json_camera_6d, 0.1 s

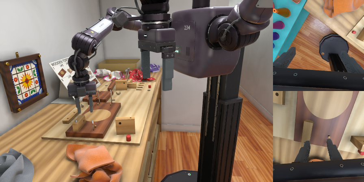R -222 81 834, 4 94 33, 99 -8 13, 40. L 48 -31 485, 4 95 32, -34 -29 89, 110. Base. Camera 1279, -4 -95 -32
{"right": {"position": [-0.222, 0.081, 0.834], "rotation": [-0.150, -0.317, 0.937, 0.988, -0.083, 0.130], "gripper": 0.040}, "left": {"position": [0.048, -0.031, 0.485], "rotation": [-0.939, 0.150, -0.311, -0.342, -0.290, 0.894], "gripper": 0.110}, "base": [0.000, 0.000, 0.000]}

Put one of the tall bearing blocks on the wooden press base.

{"right": {"position": [-0.184, 0.081, 0.829], "rotation": [-0.452, -0.274, 0.849, 0.891, -0.178, 0.417], "gripper": 0.040}, "left": {"position": [0.048, -0.031, 0.485], "rotation": [-0.939, 0.148, -0.311, -0.342, -0.290, 0.894], "gripper": 0.110}, "base": [0.000, 0.000, 0.000]}
